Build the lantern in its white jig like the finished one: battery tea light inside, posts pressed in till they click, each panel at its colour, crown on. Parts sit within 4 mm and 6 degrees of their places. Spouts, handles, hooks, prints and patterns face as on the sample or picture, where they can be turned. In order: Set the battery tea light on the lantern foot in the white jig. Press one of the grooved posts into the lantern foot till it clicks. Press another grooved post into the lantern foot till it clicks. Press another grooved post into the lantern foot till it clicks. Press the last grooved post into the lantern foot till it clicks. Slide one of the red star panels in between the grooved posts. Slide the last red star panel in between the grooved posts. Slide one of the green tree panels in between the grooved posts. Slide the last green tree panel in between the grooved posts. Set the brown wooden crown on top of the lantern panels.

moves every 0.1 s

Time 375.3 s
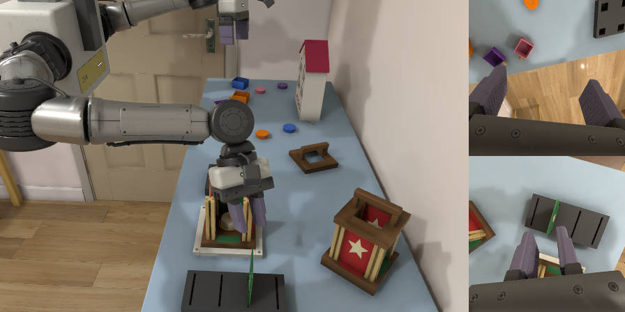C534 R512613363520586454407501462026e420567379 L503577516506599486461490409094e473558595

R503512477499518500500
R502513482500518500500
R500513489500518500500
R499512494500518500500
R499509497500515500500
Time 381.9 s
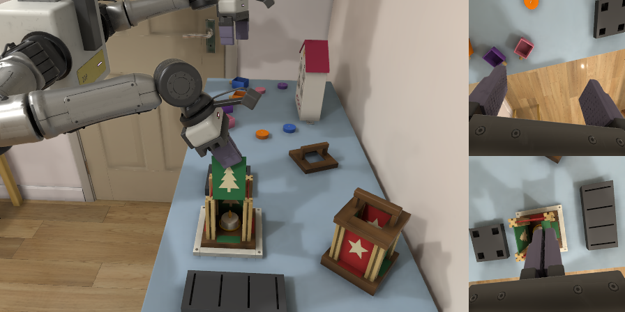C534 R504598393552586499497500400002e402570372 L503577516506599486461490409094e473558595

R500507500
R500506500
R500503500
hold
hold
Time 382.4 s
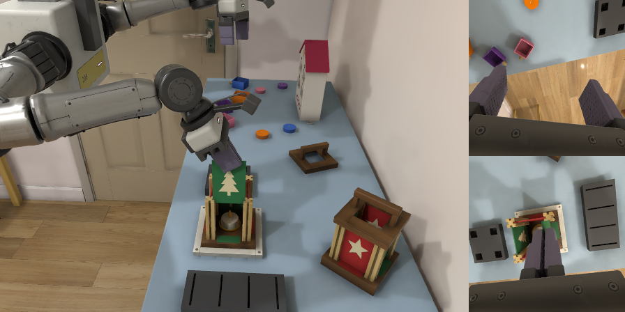C534 R504601393552586499497500400002e401570372 L503577516506599486461490409094e473558595

R500506500
R500514500
R500525500
R500533500
R500537500e500504500
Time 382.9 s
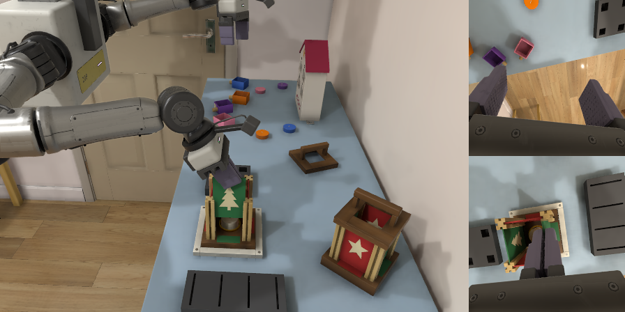C534 R504613393552586499497500400002e401573371 L503577516506599486461490409094e473558595

R500537500
R500529500
R500520500
R500512500
R500508500
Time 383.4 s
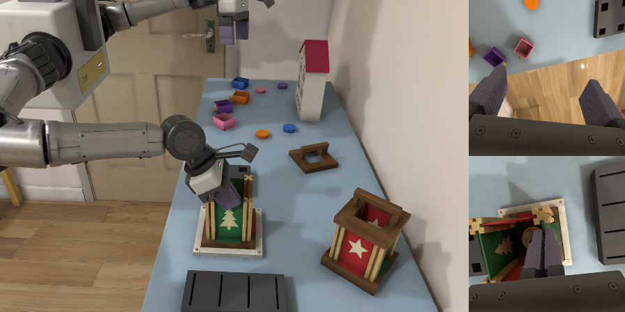C534 R504625393552586499497500400002e402575372 L503577516506599486461490409094e473558595

hold
hold
R500501500500500500524
hold
hold
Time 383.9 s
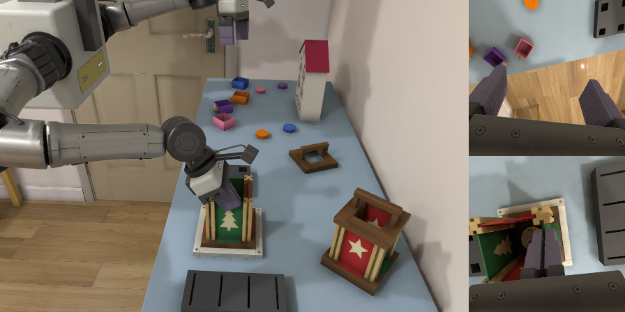C534 R504626393551586499497500400005e402575372 L503577516506599486461490409094e473558595

hold
hold
hold
hold
hold
R500494500
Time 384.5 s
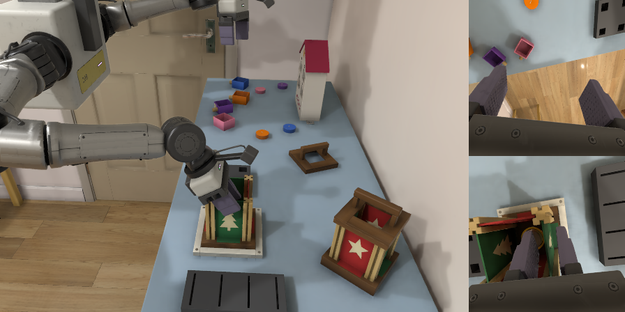C534 R504626393552586499497500400026e402575372 L503577516506599486461490409094e473558595

R500487500
R500481500
R501478501500500500510
R506481509500499500500
R514488518500498500500
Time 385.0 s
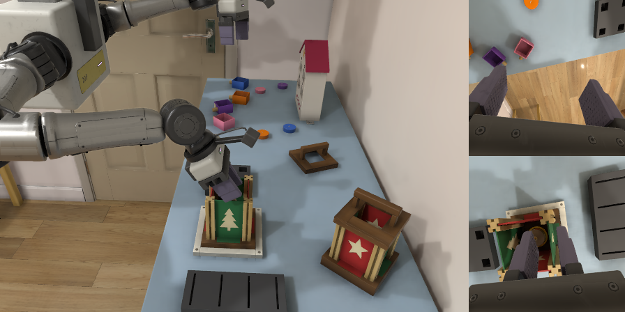C534 R505616394552586499498500400031e403573372 L503577516506599486461490409094e473558595

R523493530500496499500
R529495539500495499500e535486513
R532497544500495500500
R534497545500496500500
R533500545500495499500
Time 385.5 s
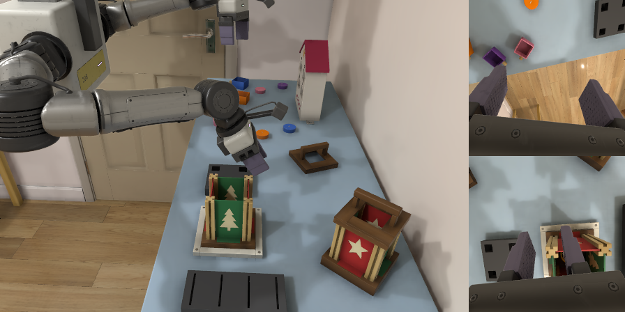C534 R520614415552585503506500400036e422567380 L503577516506599486461490409094e473558595

R533500545500495499500
R533500545500495499500e538493527
R533499545500495499500e539493531
R533499544500495499500e536496532
R533500545500495500500
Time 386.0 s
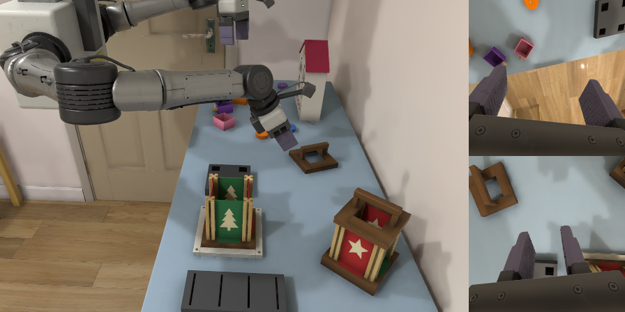C534 R538614440553585508516500401036e443564396 L503577516506599486461490409094e473558595

R533500545500495500500
R532500545500495499500
R532502544500495499500
R532508544500495499500
R531515542500496499500
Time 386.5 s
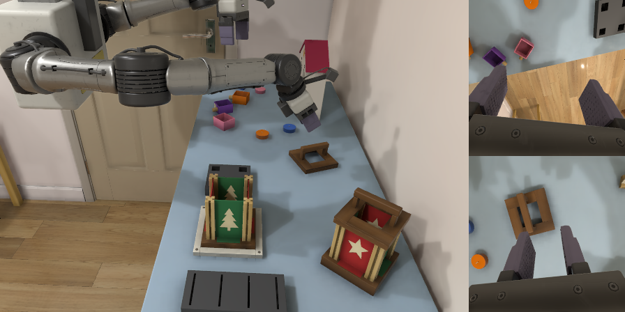C534 R556615465552584513525500403036e461567419 L503577516506599486461490409094e473558595

R528524538500496499500
R522533528500495499500
R514538518500495499500
R507532509500496499500
R503521503500497499500
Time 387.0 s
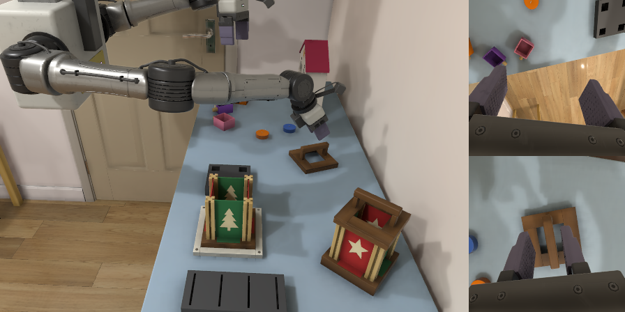C534 R566632480551584518533500406036e469580437 L503577516506599487461490409094e473558595

R501510499
hold
hold
hold
R500506499
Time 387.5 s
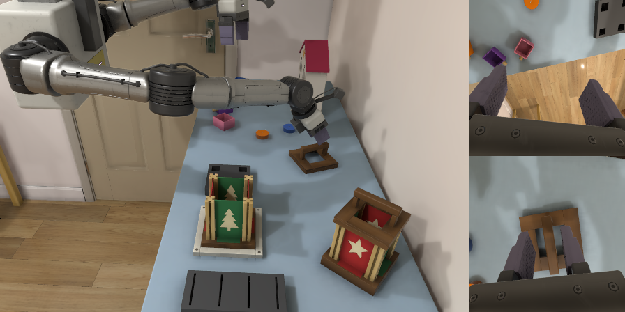C534 R566634480551584518534500406036e469582437 L503577516506599486461490409094e473558595

R500513499501500500500
R500520500
R500521500
R500519500
R500512500
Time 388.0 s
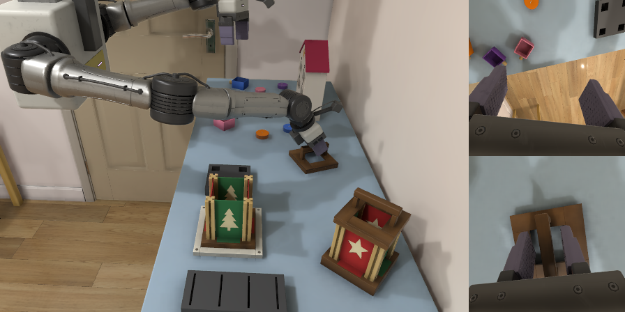C534 R566644479551584519534501406036e469587438 L503577516506599486461490409094e473558595

R500506500
R500502500
hold
R500500500500500500464
hold
hold
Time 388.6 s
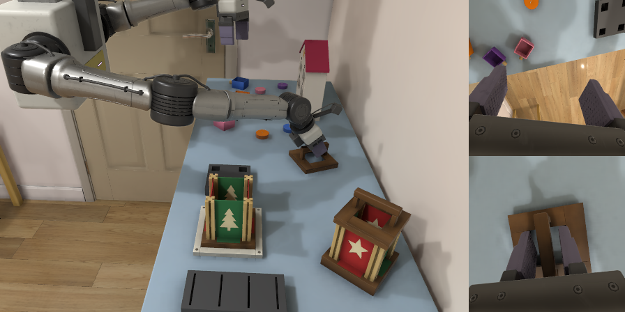C534 R566645479551584519534500406027e469588439 L503577516506599486461490409094e473558595

hold
hold
hold
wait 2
R500497500
R500493500500501500500
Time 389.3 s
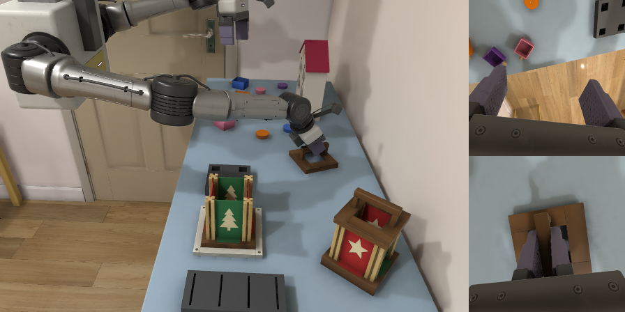C534 R566645479551584519534501406014e469588439 L503577516506599486461490409094e473558595

R500485499500505500500
R500478498500509500500e502479499
R499469496500513500500
R496464494500516500500
R493462490500518500500
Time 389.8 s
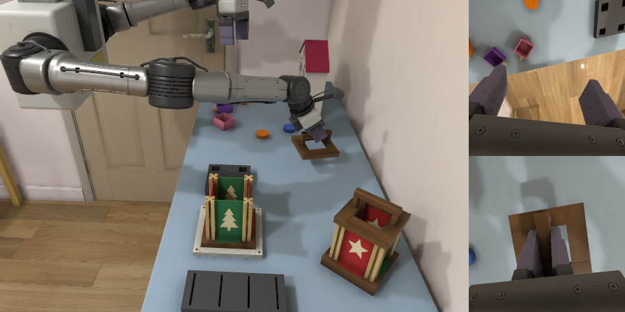C534 R565631478554583509515501401014e469576437 L503577516506599486461490409094e473558595

R491463487500518501500
R488465483500518501500
R485468479500518500500
R481473475500518500500
R478478472500518501500
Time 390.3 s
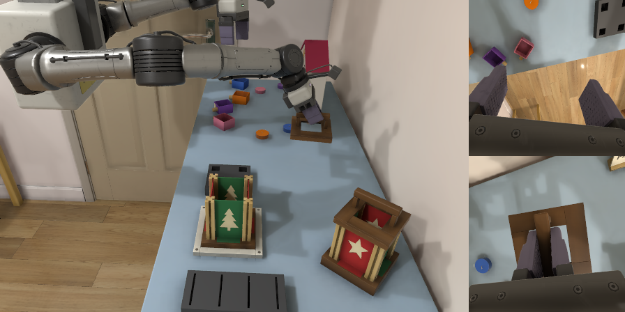C534 R558613467554583490481501402014e464562429 L503577516506599486461490409094e473558595

R476484470500518501500
R475489468500518500500
R474494468500518500500
R473497467500518501500
R473499467500518501500
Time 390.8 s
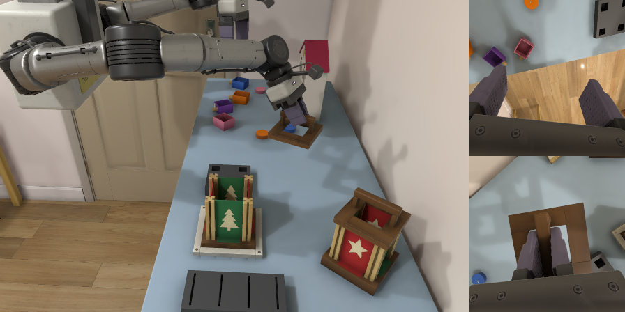C534 R544607450548584473449501414014e456554416 L503577516506599486461490409094e473558595

R473500467500518501500e484492480
R473501467500518501500
R473501467500518500500
R473501467500518500500
R473500468500518501500
